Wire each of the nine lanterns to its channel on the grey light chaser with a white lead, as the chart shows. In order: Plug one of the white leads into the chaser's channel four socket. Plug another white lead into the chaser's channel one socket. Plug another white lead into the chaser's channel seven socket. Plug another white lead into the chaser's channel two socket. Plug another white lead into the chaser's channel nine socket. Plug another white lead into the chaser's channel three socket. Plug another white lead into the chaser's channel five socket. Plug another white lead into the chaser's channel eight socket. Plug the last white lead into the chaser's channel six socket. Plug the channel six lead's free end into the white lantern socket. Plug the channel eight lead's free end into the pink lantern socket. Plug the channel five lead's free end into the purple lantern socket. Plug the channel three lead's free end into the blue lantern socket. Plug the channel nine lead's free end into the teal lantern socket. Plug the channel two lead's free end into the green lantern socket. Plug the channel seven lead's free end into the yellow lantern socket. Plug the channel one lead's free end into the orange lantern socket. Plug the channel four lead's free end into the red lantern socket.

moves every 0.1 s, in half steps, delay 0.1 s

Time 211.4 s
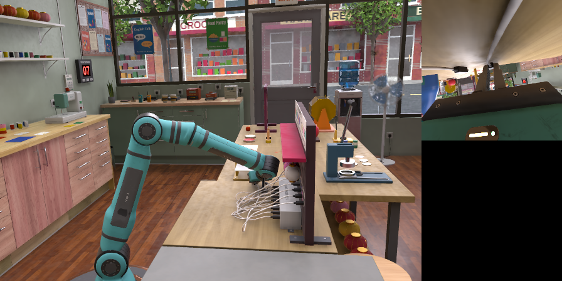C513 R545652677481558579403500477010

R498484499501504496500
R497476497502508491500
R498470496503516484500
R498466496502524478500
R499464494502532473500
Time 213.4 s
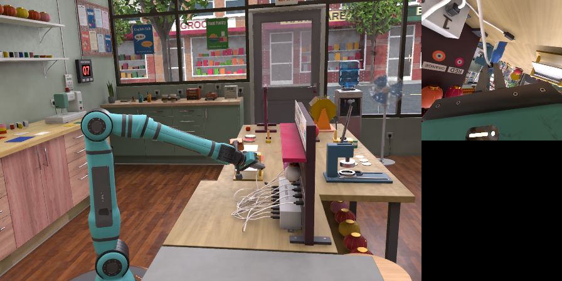C513 R555628662579543544438556556010

R536476462492550488500
R538476464490550490500
R539478465489550491500
R541480466489550494500
R542482467488550495500
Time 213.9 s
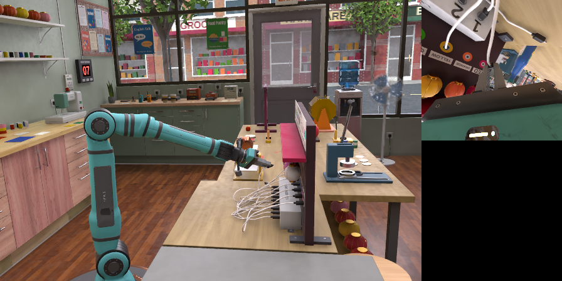C513 R562624655592538512464564568010

R544484472490550497500
R546488473490550500500
R543490476489550501500
R542492477489550504500
R541494482489550504500
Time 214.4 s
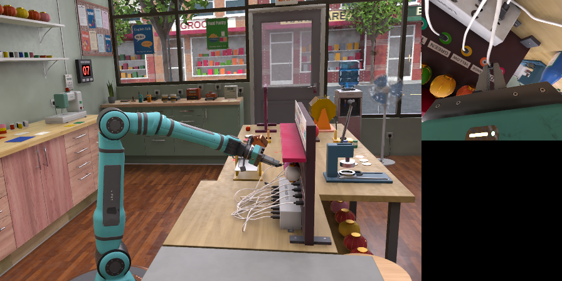C513 R572622649590537478489569572010

R538494485491548505500
R537494486491544505500
R533494488493536505500
R529496490495528503500
R525496492496520502500
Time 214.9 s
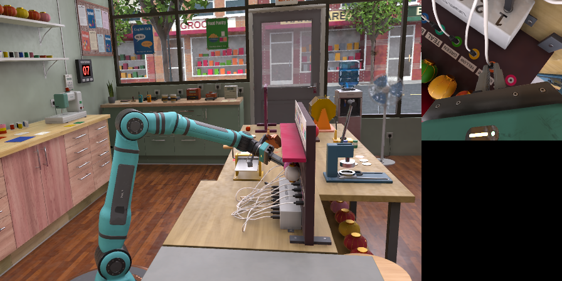C513 R580622647577539449508573568010

R518496494
R511498496
hold
hold
hold
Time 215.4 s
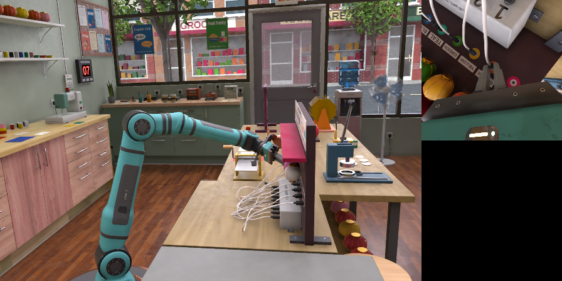C513 R583622646573538444512574566010

R503496497
R507496498
R514496496
R519498495
R524498493
R525496495500498500500
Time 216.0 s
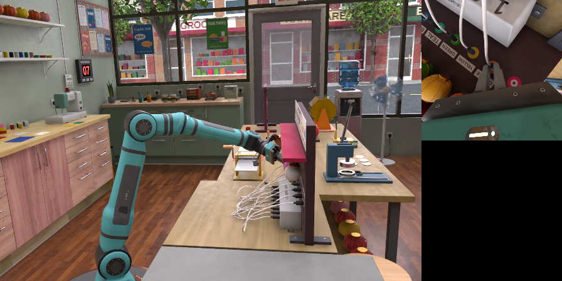C513 R585622646573538444512574566010

R525498495
R522498495
R519498495
R519498495
hold
hold
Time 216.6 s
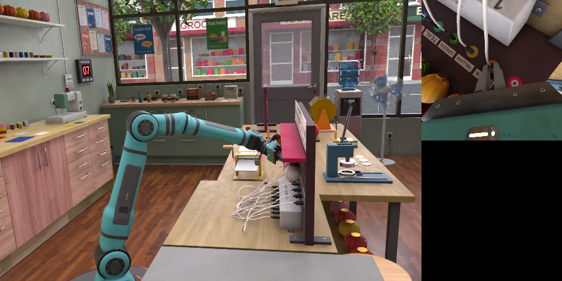C513 R587622645572539443512574566010

R508498496
R498498499
R496498499
hold
hold
hold
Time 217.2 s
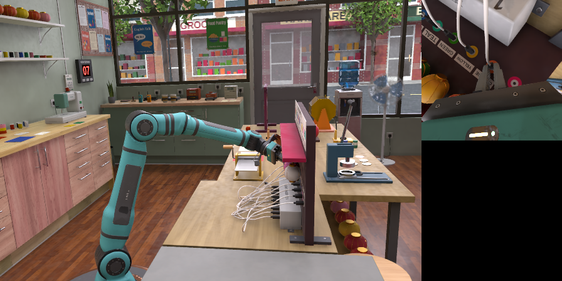C513 R587622645573538444512574566010

R500498497502500501512
hold
hold
R496496499
R494494501
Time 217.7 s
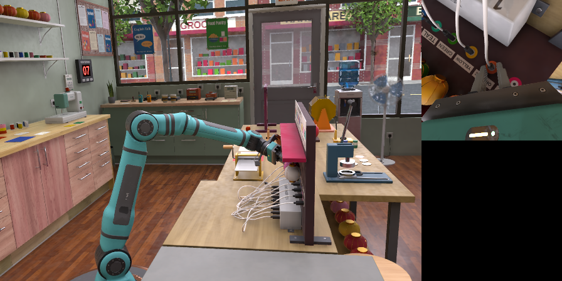C513 R587622645573539444511574566022

R490492502500498500500
R486490507501496498500
R480488512503492497500
R474486515504486495500
R470486517506478492500
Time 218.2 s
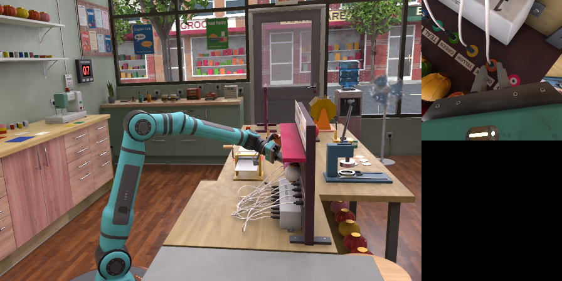C513 R585621647575539446510573567022

R468488517508468491500
R466488516512462489500
R463490516513456490500
R461494519515454491500
R459496521516454493500
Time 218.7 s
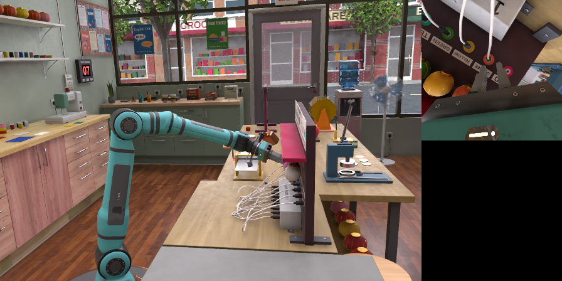C513 R579619650588536468498569573022

R458500523517454496500
R455506523517454498500
R454510524517452501500
R455514523517452504500
R458520523518452507500
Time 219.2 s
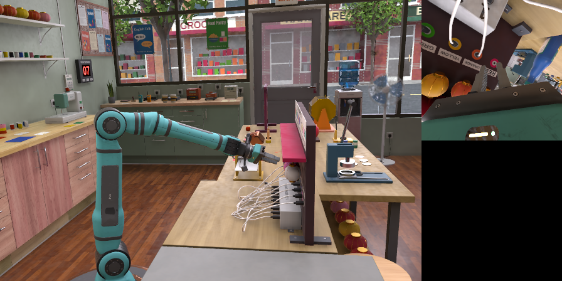C513 R571620655593536502476560576022

R463524524518454510500
R465530523515454513500
R468532523516456516500
R471536523515456520500
R474538522513456521500
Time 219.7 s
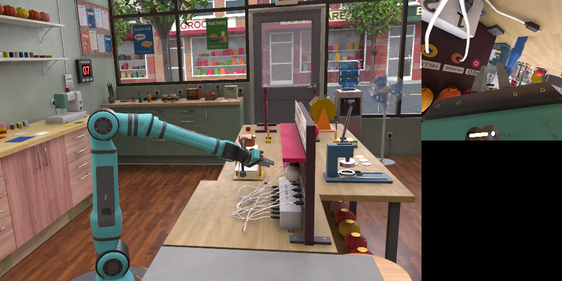C513 R564626660585540535448549570022

R478540521514456524500
R481538520512458526500
R486538520511458527500
R488536521510460529500
R491536521509460530500
